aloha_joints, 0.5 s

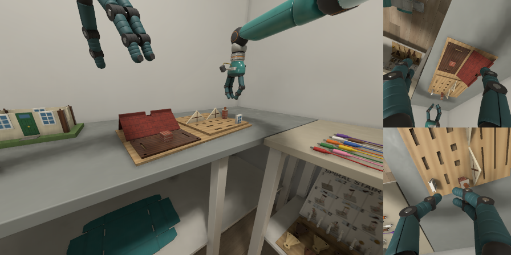R joints 88 105 -70 67 106 -84 8, 453 -654 143, 3 -3 -100, 92 -39 4, 20, tips 0 -19 146, 12 18 147, -12 18 147. L joints 142 29 -85 85 -65 72 95, 441 -160 238, 4 -25 -97, 99 17 0, 126, tips 0 75 145, 12 -74 147, -12 -74 147. Torso joints 380. Base. Head -46 18. Camera 160 -67 187, 66 -68 -31, -72 -70 0
[2.472, 0.506, -1.477, 1.481, -1.135, 1.259, 1.649, 1.00, 0.000, 0.075, 0.145, 0.012, -0.074, 0.147, -0.012, -0.074, 0.147, 1.533, 1.838, -1.223, 1.170, 1.849, -1.469, 0.137, 0.16, 0.000, -0.019, 0.146, 0.012, 0.018, 0.147, -0.012, 0.018, 0.147, 0.380, 0.000, 0.000, 0.000, -0.800, 0.314]

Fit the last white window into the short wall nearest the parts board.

[2.472, 0.506, -1.478, 1.480, -1.135, 1.260, 1.649, 1.00, 0.000, 0.075, 0.145, 0.012, -0.074, 0.147, -0.012, -0.074, 0.147, 1.410, 1.947, -1.297, 1.354, 1.964, -1.273, -0.056, 0.16, 0.000, -0.018, 0.146, 0.012, 0.017, 0.147, -0.012, 0.018, 0.147, 0.380, 0.000, 0.000, 0.000, -0.800, 0.314]
